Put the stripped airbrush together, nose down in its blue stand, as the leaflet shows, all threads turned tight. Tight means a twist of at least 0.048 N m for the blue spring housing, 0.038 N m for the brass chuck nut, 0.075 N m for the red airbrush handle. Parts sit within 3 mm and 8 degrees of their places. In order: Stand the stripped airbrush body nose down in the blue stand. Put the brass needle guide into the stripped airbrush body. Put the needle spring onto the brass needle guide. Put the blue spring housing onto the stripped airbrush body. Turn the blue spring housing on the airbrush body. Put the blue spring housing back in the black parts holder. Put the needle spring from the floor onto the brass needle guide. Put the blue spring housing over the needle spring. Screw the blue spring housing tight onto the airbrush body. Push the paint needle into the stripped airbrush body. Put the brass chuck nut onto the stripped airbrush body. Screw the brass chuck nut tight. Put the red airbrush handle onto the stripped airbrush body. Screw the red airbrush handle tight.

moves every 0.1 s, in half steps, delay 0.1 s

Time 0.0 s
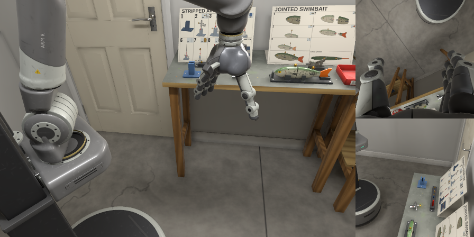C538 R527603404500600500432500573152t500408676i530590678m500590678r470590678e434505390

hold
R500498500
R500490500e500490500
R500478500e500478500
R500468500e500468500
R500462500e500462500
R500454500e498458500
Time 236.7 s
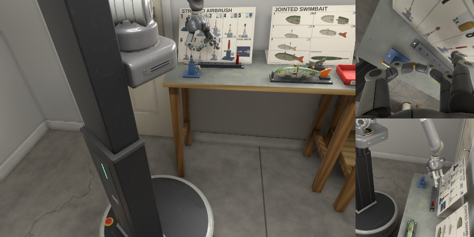C538 R517631571504600502585496553003t500485658i530597676m500511660r470598676e467491520

R490456484500404500500
R490456484498404502500
R492458485498404502500
R492464485498404500500
R491474482500404500500e529476468
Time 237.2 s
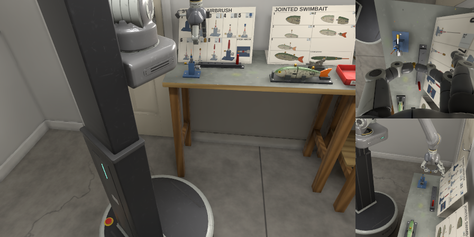C538 R514619566501600504508496600003t500485658i530597676m500511660r470598676e477477508

R490484484500404502500
R492492485498404500500
R492498485498404500500
R490500484500404502500
R490500484500404502500
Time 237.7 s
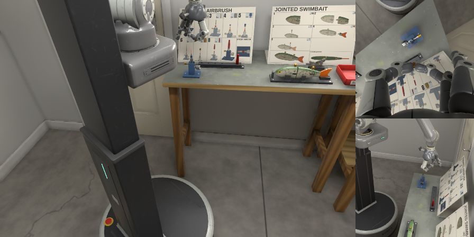C538 R511615562498600503424497565003t500485658i530597676m500511660r470598676e486472500

R490500484500404500500
R490500486500404500500e523498485
R490500486500404500500e520498487
R490500484500406500500
R490500484500410500500
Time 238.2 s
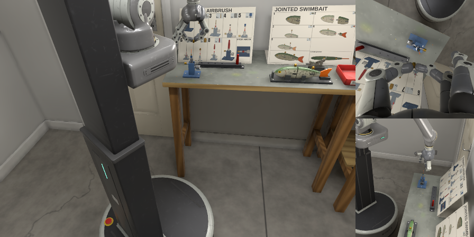C538 R509615558497600500403497477003t500485658i530597676m500511660r470598676e494472495

R492500487500414500500
R492502487500418502500
R492504487500424502500e542510480
R493506491500444500500e546514481
R497506493500466500500e536514487
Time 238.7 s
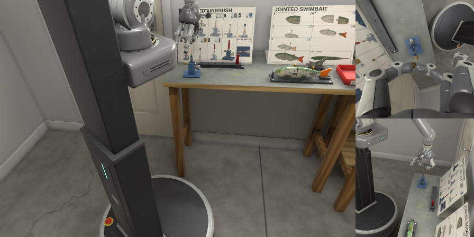C538 R506616554498600497451496413003t500485658i530597676m500511660r470598676e502472491

R498508498500484500500
R498508500e516510500
R498506500
hold
R502502500500500500500
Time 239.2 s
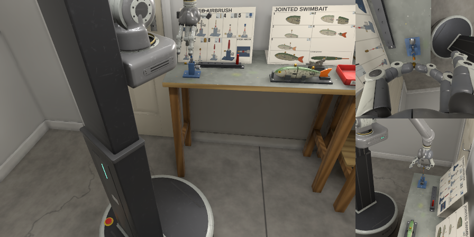C538 R506618553498600497465497406003t500485658i530597676m500511660r470598676e509475489

hold
R500500500
hold
hold
hold
hold
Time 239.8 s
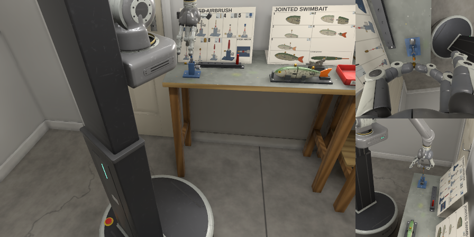C538 R506618553498600497465497406003t500485658i530597676m500511660r470598676e509475489

R500502500
R500506498500500502500
R500512498
R500514498502500502500e521514497
R500514498501500504500e525516494
R502512498e519514497
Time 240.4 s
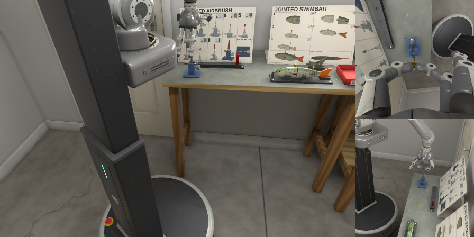C538 R506620553497600497465496406003t500485658i530597676m500511660r470598676e511477489

R500512500e512510500
R498512500
R500510500
R500508500
R500508500
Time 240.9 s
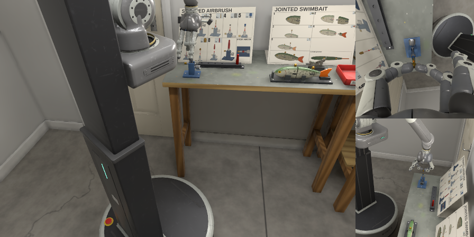C538 R506624553496600497466496406003t500485658i530597676m500511660r470598676e514480490

R500508500
R500508500
R500506500
hold
R500502498
